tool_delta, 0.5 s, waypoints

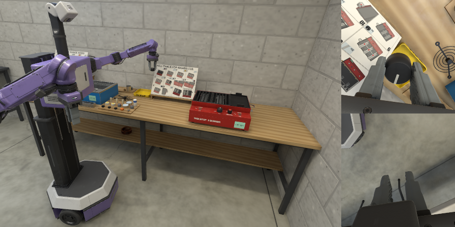R -377 367 669, 0 100 0, 77 -1 -64, 24. L -152 382 1726, 0 100 0, -93 0 -38, 39. Base. Camera 682, 2 43 90, 100 -4 0

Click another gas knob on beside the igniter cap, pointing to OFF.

R500500501500500500500 L535475518501500500491 B500500500
